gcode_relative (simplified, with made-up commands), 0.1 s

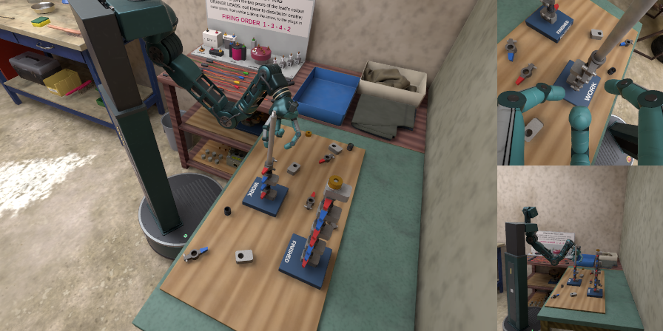R 237 -495 202, -51 -45 -73, -57 81 -11, 50, tips 0 -32 147, 40 23 153, 19 -11 99. Base. Camera -241 -1007 842, 39 56 -73, 83 -56 2

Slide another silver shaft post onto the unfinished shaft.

G91 G1 X22.6 Y3.7 Z-8.5 A0.0 B-0.3 C2.1 S50.1
